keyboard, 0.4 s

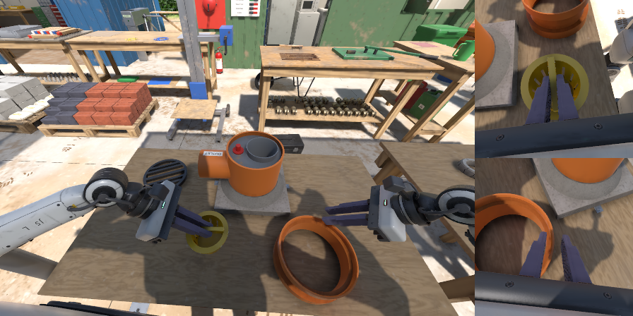R 273 480 235, -50 81 31, 53 0 85, 26. L -84 472 190, 64 77 -1, -2 0 -100, 11. Base. Camera 612, 0 71 70, 100 0 0

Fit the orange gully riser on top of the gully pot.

R> a1 f33 w1 j1 x26 L> d11 r85 w17 x10
